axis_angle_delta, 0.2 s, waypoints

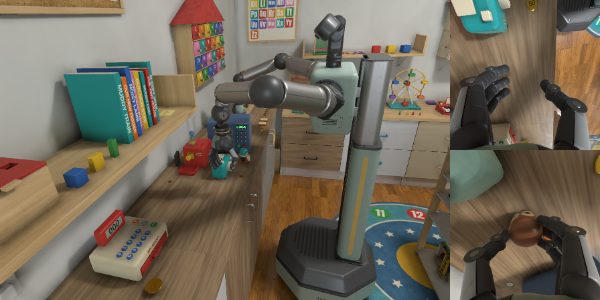R 619 -357 807, 1 1 -100, -94 34 -1, 53, tips 0 -34 145, 23 28 146, 0 36 147, -23 27 147. L 464 349 898, 0 0 -100, -99 15 0, 53, tips 0 36 145, 23 -35 147, 0 -35 147, -23 -35 147. Base. Camera 86 1299 1464, 33 -84 -43, -94 -34 -6

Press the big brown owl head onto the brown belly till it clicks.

right position: 0.0 0.0 0.0; gripper: 3.8; thumb: 0.0 3.2 -1.1; index: 0.0 -1.8 -0.5; middle: 0.0 -1.9 -0.4; ring: 0.0 -1.8 -0.5
left position: 0.0 0.0 0.0; gripper: 5.3; thumb: 0.0 0.1 0.0; index: 0.0 0.0 0.0; middle: 0.0 0.0 0.0; ring: 0.0 0.0 -0.1
base: 0.0 0.0 0.0
